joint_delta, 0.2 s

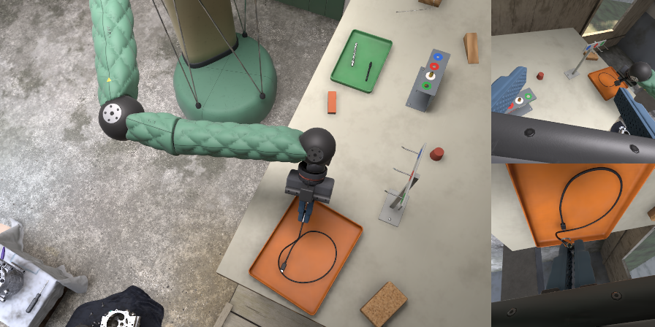R joints 74 25 -76 81 -143 96 96, 987 -129 131, 47 -39 -79, 69 72 6, 5. L joints 32 82 -10 139 60 -55 -122, 641 367 437, 88 -27 -38, -19 -96 23, 110. Torso joints 646. Camera 1214 -307 1230, -36 9 -93, 45 89 -9

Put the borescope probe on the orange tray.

R502495480484505493604501 L502499500500501498499500 T499
